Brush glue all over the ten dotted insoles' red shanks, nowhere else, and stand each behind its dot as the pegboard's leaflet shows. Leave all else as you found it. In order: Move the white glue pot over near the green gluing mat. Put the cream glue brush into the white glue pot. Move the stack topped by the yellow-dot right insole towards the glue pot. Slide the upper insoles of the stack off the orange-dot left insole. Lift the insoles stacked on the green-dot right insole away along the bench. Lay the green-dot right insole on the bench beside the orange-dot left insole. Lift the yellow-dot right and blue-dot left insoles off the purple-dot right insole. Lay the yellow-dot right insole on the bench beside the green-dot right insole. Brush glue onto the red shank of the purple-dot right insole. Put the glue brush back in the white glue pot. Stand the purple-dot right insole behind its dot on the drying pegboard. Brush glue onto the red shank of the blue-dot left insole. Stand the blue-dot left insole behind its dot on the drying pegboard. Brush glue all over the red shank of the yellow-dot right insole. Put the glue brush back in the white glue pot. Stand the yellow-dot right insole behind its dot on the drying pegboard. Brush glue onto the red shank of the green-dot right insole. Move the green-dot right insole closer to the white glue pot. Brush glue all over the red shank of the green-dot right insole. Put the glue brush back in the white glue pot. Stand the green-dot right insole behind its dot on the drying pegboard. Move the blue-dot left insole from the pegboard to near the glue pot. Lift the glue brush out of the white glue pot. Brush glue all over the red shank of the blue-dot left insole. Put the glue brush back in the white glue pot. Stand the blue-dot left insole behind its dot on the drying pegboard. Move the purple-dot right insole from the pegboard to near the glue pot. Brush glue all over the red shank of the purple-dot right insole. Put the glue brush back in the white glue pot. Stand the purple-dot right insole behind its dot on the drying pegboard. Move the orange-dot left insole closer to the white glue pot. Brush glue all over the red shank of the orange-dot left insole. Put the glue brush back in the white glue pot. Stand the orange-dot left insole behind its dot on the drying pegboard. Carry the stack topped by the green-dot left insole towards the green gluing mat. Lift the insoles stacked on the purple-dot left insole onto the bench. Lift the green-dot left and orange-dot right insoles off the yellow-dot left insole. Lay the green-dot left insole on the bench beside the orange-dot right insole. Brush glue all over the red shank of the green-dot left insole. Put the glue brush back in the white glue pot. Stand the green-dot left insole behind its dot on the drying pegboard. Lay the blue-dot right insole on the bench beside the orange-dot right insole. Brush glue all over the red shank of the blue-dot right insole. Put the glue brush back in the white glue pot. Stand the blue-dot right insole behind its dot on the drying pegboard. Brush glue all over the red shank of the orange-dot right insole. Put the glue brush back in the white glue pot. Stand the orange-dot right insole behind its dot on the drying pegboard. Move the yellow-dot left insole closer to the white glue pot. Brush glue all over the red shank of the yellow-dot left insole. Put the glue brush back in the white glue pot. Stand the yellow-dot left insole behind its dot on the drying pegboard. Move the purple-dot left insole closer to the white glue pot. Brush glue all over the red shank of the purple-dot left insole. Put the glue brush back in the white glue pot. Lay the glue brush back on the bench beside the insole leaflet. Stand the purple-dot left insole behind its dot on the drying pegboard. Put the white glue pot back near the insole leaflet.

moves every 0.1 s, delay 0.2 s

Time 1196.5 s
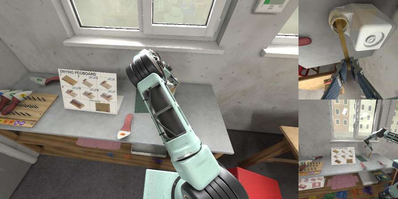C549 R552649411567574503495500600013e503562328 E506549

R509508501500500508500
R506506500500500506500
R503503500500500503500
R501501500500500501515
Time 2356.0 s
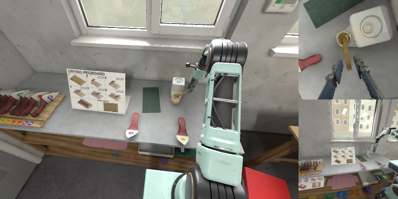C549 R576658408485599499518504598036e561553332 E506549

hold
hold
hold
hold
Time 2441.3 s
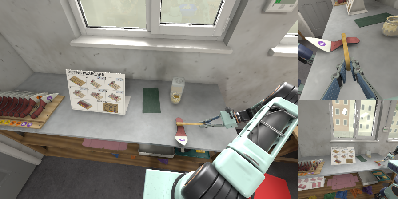C549 R591684352417556507503492600013e610575311 E506549

R528500499
R534500498
R530500498
R505498499500500499500
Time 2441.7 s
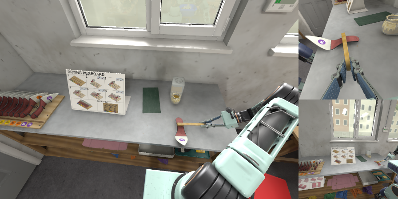C549 R594685352418557507503492600013e612577310 E506549

R477497501
R464498503
R466500502
R481502500
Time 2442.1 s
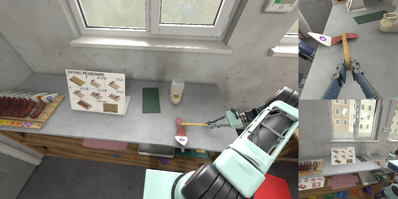C549 R599684352418557507503492600013e612577310 E506549

R498502500
R516501500500500500500
R528500499
R534500498500500499500
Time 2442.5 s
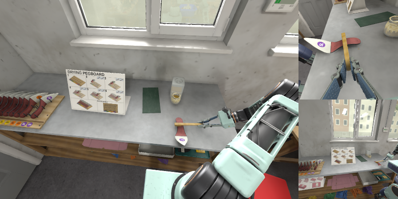C549 R590685353419558507503492600013e610573311 E506549

R530500498
R505499499
R478497501
R464497503
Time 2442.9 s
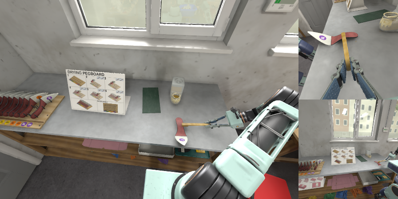C549 R603685352419558507502492600013e613579309 E506549

R466500502
R481502500
R498502500500500500500
R516501500
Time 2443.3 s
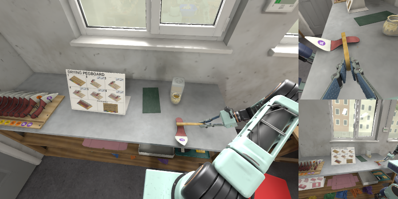C549 R593684353419559507503492600013e610572311 E506549

R528501499500500499500
R534500498
R531500498
R505499499
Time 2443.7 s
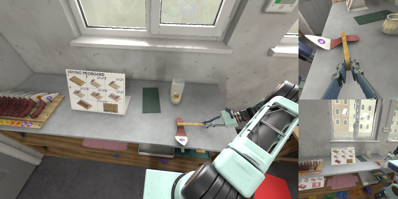C549 R596685352420559507502492600013e611575311 E506549

R477497501
R463497502
R466500502
R481502501499500500500
